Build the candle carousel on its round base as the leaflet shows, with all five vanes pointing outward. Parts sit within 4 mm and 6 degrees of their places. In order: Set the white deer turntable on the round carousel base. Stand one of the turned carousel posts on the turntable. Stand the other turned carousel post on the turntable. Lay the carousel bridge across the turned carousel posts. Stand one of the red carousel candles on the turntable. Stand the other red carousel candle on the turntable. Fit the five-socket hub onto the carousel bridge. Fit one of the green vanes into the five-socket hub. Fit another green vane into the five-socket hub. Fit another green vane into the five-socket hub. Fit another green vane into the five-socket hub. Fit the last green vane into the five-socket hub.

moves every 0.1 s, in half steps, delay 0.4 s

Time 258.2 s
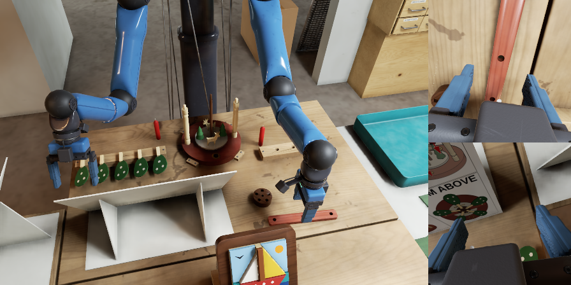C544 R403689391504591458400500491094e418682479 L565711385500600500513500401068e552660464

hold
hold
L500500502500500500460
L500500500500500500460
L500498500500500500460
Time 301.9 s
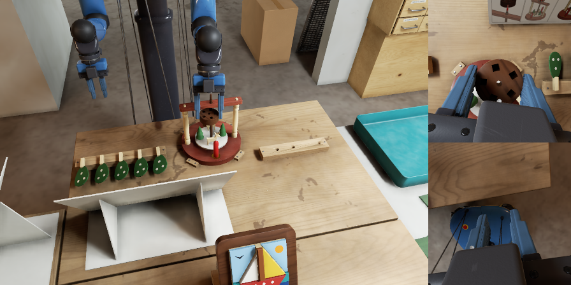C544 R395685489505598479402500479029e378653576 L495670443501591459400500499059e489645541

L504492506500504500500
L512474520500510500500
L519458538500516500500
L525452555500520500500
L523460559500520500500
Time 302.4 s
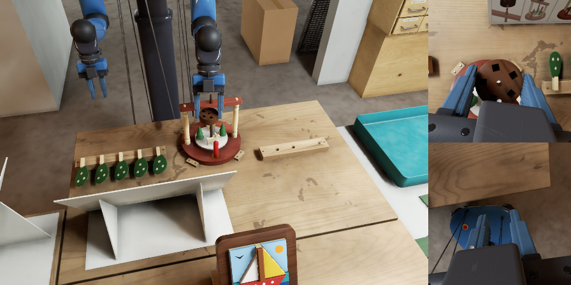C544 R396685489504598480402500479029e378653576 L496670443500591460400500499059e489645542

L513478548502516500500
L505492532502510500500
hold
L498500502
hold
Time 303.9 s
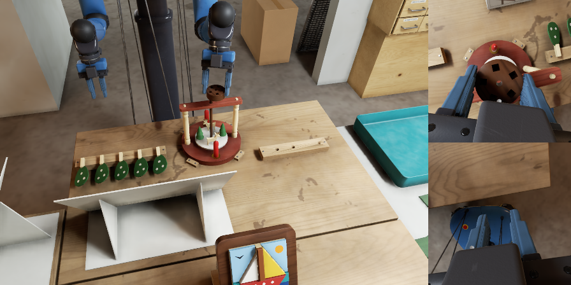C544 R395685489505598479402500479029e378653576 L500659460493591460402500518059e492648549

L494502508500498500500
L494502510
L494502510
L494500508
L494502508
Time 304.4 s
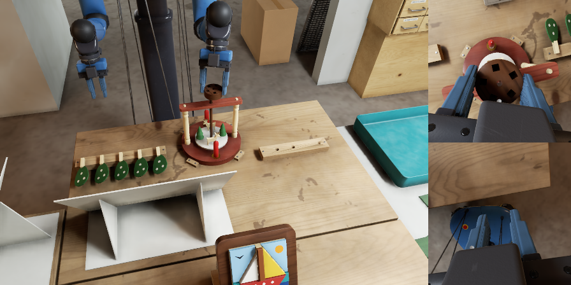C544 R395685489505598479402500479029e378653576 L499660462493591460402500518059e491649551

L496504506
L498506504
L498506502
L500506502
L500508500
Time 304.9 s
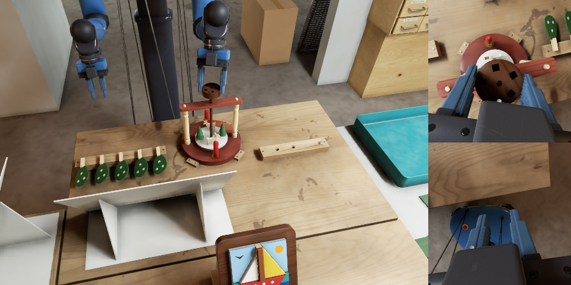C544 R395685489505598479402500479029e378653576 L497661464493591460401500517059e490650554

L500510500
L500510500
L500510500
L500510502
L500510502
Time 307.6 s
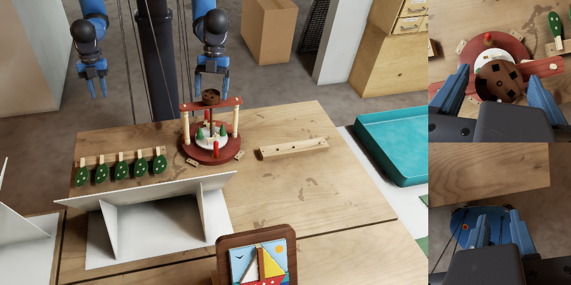C544 R395685489505598479402500479029e378653576 L497667464493591460402500517078e490651557

R518506486500500500503 L502484514
R541512471502500500500 L503468528
R563516455504500500500 L499470538498498500500
R579522444504500500500 L489484546494496502500
R585524438504498502500 L469512557488496502500
R588524436504498502500 L448538567480494504500
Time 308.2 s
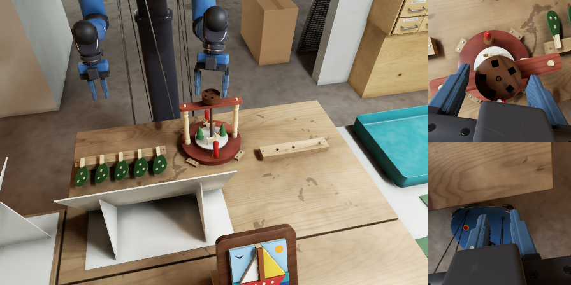C544 R400686486504598480402500479030e378653572 L497663467493591460402500517078e490651558

R587524438504500500500 L432558566476498503500
R585524440504500498500 L427566558476502503500
R585524438504500500500 L433564548478504503500
R586524436504500500500 L441558539480506504500
R579522442504500500500 L455546527484504504500
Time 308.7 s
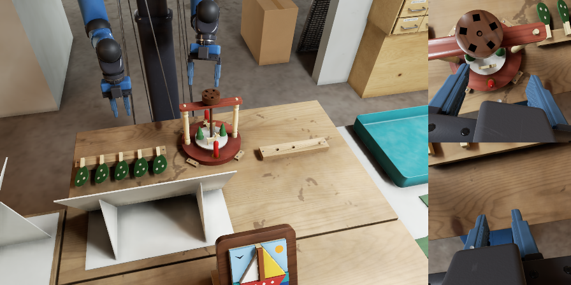C544 R423693469503599485402499478032e388651549 L486669483493585447401500514078e486653586

R569520452 L472530517490504504500
R551514463 L486514508
R531508477500500498500
R512504490 L498500502
R502500498
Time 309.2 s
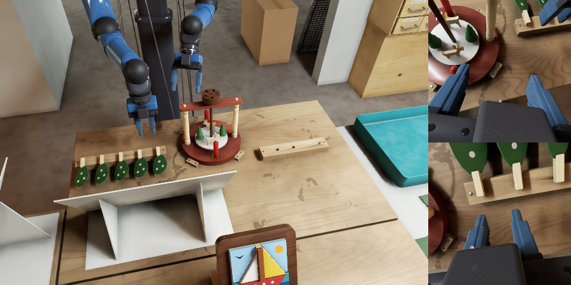C544 R445700454502599489402499479032e403640529 L472682493489575434401500517078e491648610

hold
hold
hold
hold
R500500498
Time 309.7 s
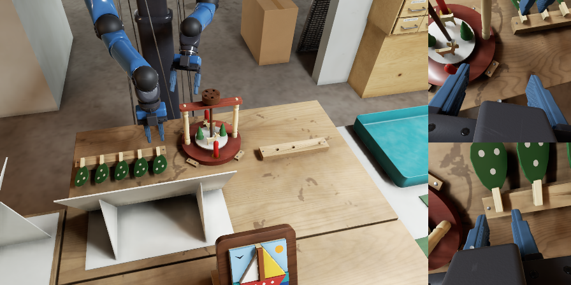C544 R449701451502599489402500479032e406637525 L471683493488574434402500518078e491648610

hold
hold
hold
R502518496
R504534490
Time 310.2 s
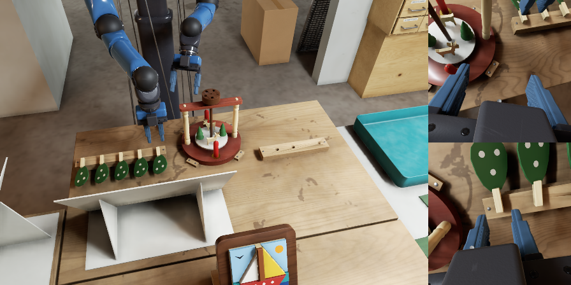C544 R450701450503599489402500479032e406636525 L471683493488574434402500518078e491648610

R504538486500502500500
R502538486
R502534488
R502526492
R500514496
hold
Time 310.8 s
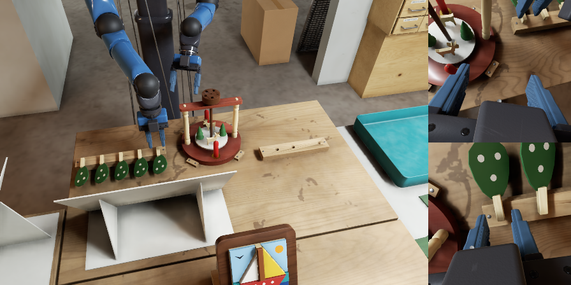C544 R450708448502599489402500479032e409633521 L471683493488574434402500518078e491648610

hold
hold
hold
R500500500500500500468
hold
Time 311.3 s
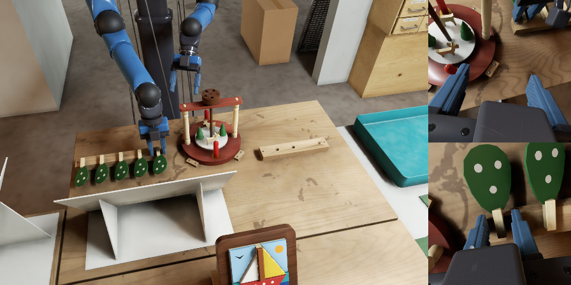C544 R450713446502599489402500479032e410631518 L471683493488574434402500518078e491648610

hold
hold
hold
hold
hold
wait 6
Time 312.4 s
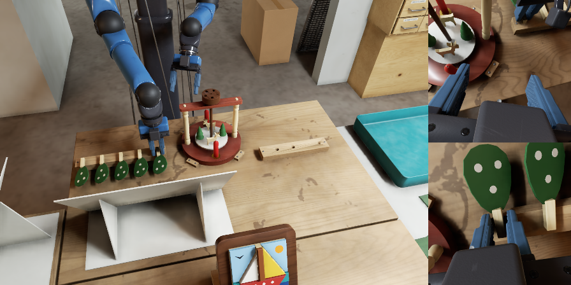C544 R451713446502599489402500479012e410631518 L471683493488574434402500518078e491648610

hold
R500476500
R502452500500498500500
R512428502498484500500
R524410507496468500500
R540396509492450498500
R552392511490434496500
R558394513492426494500
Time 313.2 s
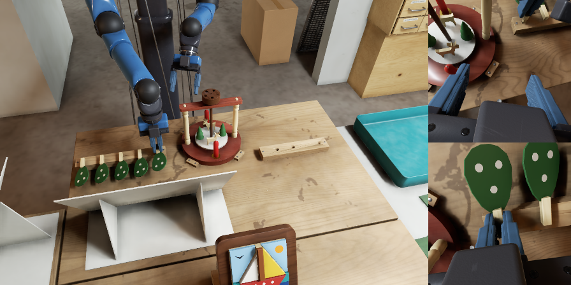C544 R451706446503599489403500477011e409633521 L471683493488575434402500518078e491648610

R562394515492422492500
R562402517494422492500
R560414519496424492500
R555430525498424494500
R555444531500422496500
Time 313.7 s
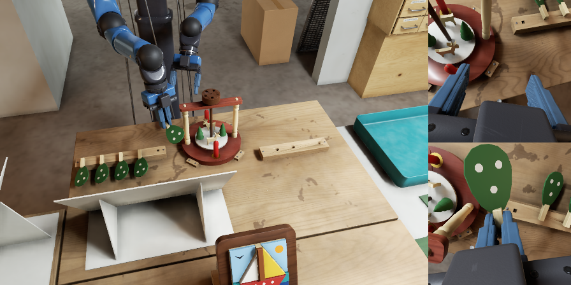C544 R462680449513598485425500434011e410634523 L471683493488574434402500518078e491648610

R553462535500422500500
R549476537500424502500
R549486539500424504500
R547492539498424506500
R547496541496424506500
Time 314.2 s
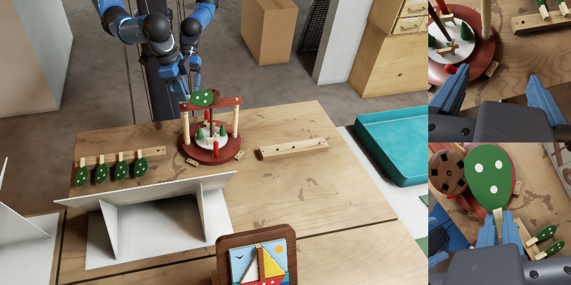C544 R478658455526596498491500400011e417626518 L471683493488574434402500518078e491648610

R545496537494424506500
R539496533494432504500
R533496529496442502500
R524496521498458502500
R516498512498474502500
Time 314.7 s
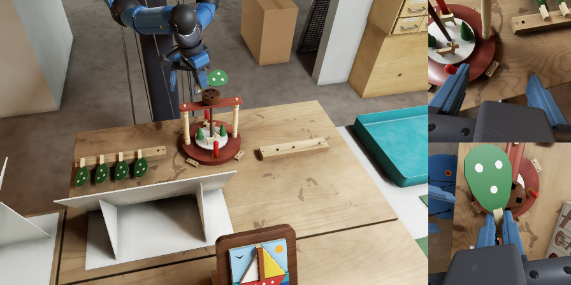C544 R493655467516598514566500425011e431613516 L471683493488574434402500518078e491648610

R508500504498488500500
hold
R498498500
hold
hold
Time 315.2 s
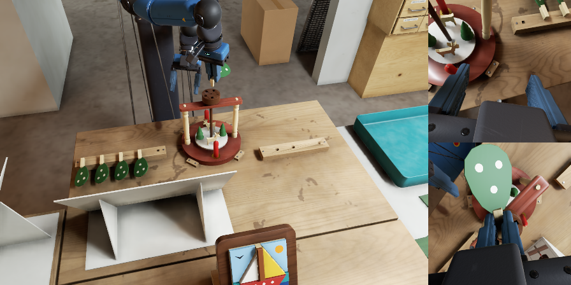C544 R500654473507598516591501458011e437608517 L471683493488574434402500518078e491648610

hold
R502504502
R502508502500498500500
R500510502
R500510502
R500510502
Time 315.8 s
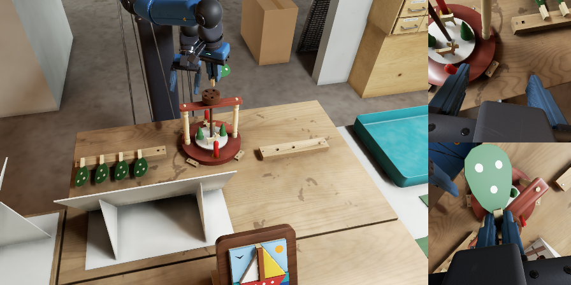C544 R500654473507598516591500459011e437608517 L471683493488574434402500518078e491648610

R502510502
R502510500
R500508500
R500506500
R500506500
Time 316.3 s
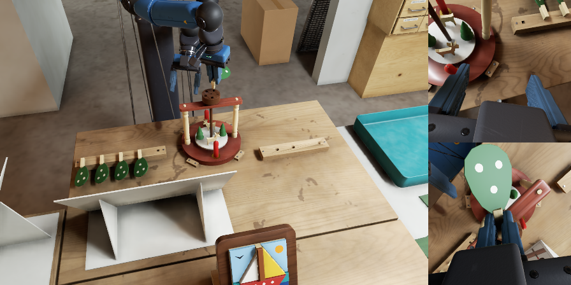C544 R500657474507598516592500460011e437608517 L471683493488574434402500518078e491648610

R500508500
R500510500
R500510502
R500508502
R500510500
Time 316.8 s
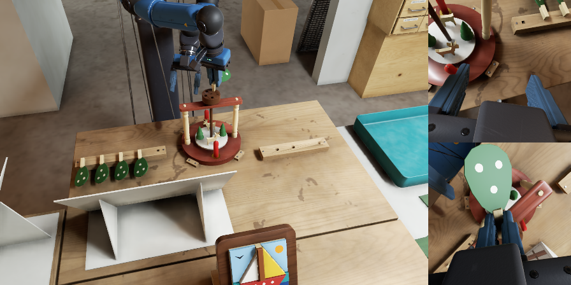C544 R501659474507598516592500460011e437608517 L471683493488574434402500518078e491648610

R498510500
hold
hold
hold
R500502500500500500513
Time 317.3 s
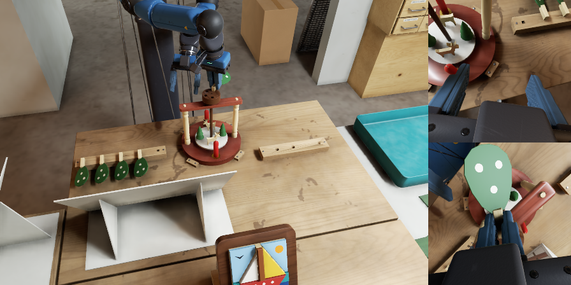C544 R501662474507598516592500460011e437609518 L471683493488574434402500518078e491648610

hold
hold
hold
hold
hold
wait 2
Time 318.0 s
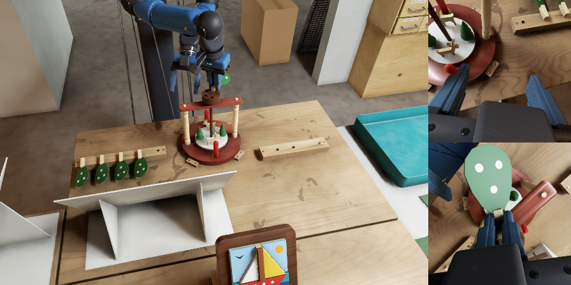C544 R500663474507599516592500460019e437609518 L471683493488574434402500518078e491648610

hold
hold
R500498500
hold
R500498502
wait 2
R494482486500500500508
R485466472500504500500
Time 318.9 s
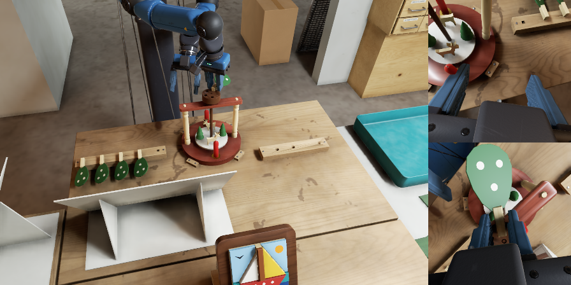C544 R501663474507599516592500460024e437609518 L471683493488574434402500518078e491648610

R463470463500520500500
R443488463500540500500
R423512468500560502500
R411530472498574502500
R411540476498578502500
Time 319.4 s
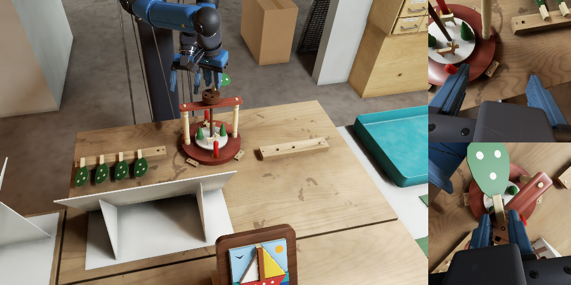C544 R497657469508599515589500454032e435609515 L472683493488574434402500518078e491648610

R412544478500580504500
R419548476500580504500
R427550476500580502500
R430554478500580502500
R436558479500580504500
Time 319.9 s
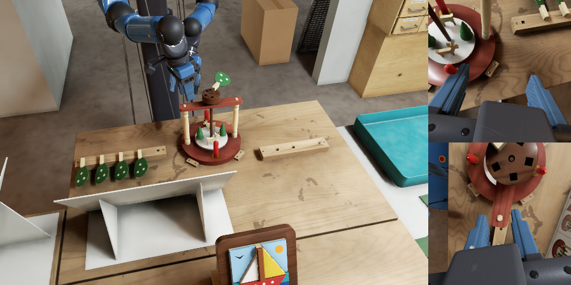C544 R473665461514599506539500408032e418626519 L471683493488574434402500518078e491648610

R440560479500580502500
R442562479500580502500
R442564479500580502500
R442564479500580502500
R442566479502580502500
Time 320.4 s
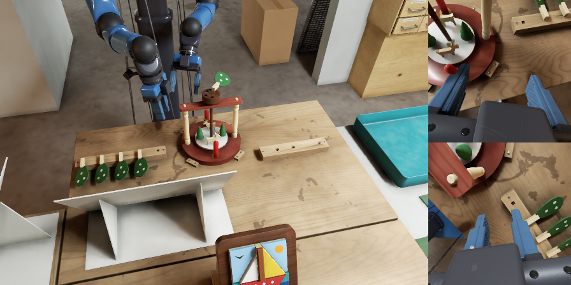C544 R456679455512599496470500404032e408635523 L471683493488574434402500518078e491648610

R447568477502576500500
R457572475500562500500
R473570477500544500500
R486556480500524500500
R498538486
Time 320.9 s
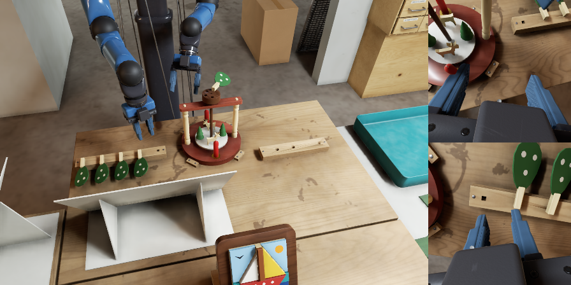C544 R439699448505599490409500459032e401639525 L471683493488574434402500518078e491648610

R502518494
R502504498
hold
hold
R500500502500500500468
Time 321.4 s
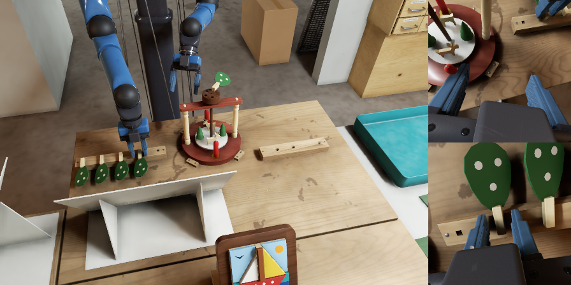C544 R435713443503599490402500479032e401636520 L471683493488575434402500518078e491648610

R500500500
hold
hold
hold
hold
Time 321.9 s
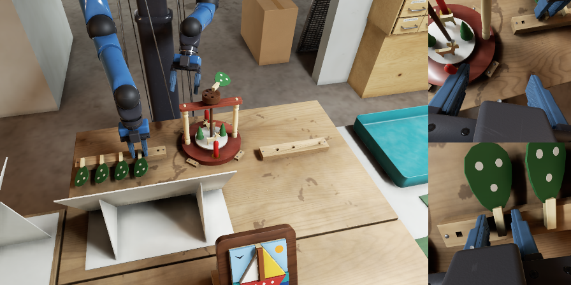C544 R435713443503599490402500479032e401635520 L471683493488574434402500518078e491648610

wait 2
R500476500
R504450502
R524428505498500500500
R548414507
R572410508498500500500
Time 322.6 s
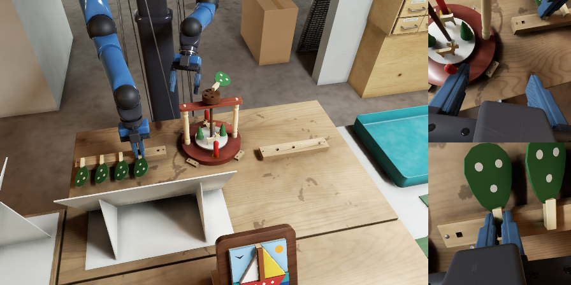C544 R435713443503599490402500479011e401635520 L471683493488574434402500518078e491648610

R590412508496500500500
R598416510
R600416512496500500500
R598418514
R596418516496498498500
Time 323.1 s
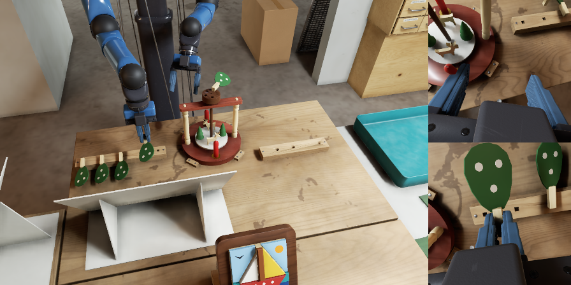C544 R445693444503599488402500479011e405635522 L471683493488574434402500518078e491648610

R596418520
R595424524
R593436530
R587450534
R567468530498502498500
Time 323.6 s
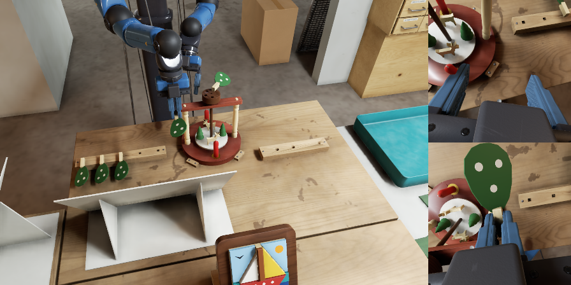C544 R472670448503599484402500478011e420625519 L471683493488574434402500518078e491648610

R543484523
R520496512
R504498502
hold
hold
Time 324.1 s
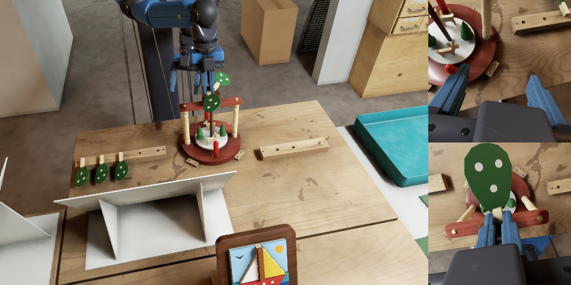C544 R496654456503598483402500479011e436612519 L472683493488574434402500518078e491648610

hold
hold
R500502500
R500506500
R500508500
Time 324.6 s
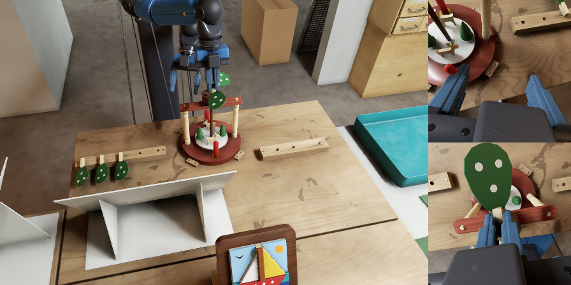C544 R499654457504598483402500479011e437611519 L471683493488574434402500518078e491648610

R500510500
R502510500
R502510500
R502508502
R500508502
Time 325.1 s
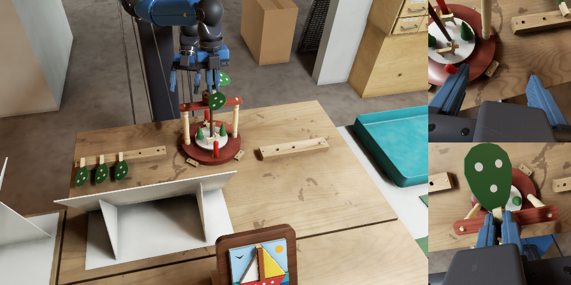C544 R499655457504598483402500479011e437611519 L471683493488574434402500518078e491648610

R500506500
R498506500
R498506500
R500508500
R500510500
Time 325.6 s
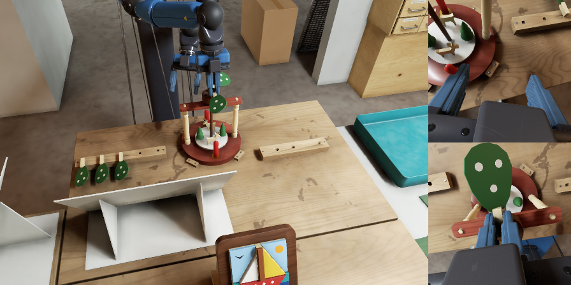C544 R499658458504598483402500479011e437611520 L471683493488574434402500518078e491648610

R500510500
R500510500
R500508500
R500506500
hold
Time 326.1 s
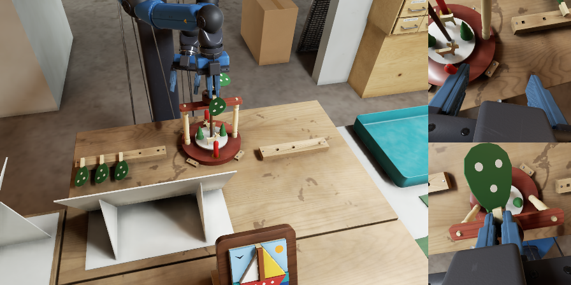C544 R499660457504598483402500479011e437612520 L471683493488574434402500518078e491648610

hold
hold
hold
R506498502500482500500
R510498504500462500500
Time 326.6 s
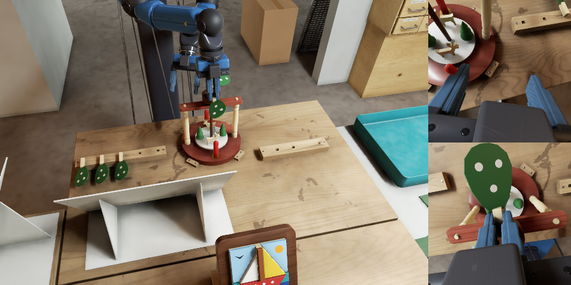C544 R499662457504598483402500479011e437612520 L471683493488574434402500518078e491648610

R512498506500452500500
R514498508500444500500
R516500510500438500500
R514500512500434500500
R512498514500430500500
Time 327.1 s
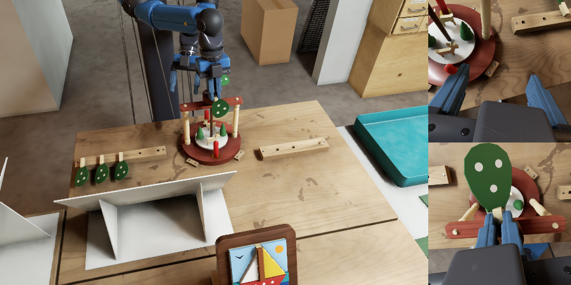C544 R500662458506598483406500465011e437612520 L471683493488574434402500518078e491648610

R512500516500430500500
R510500518500436500500
R506500518500440500500
R504500514500448500500
R502500512500458500500
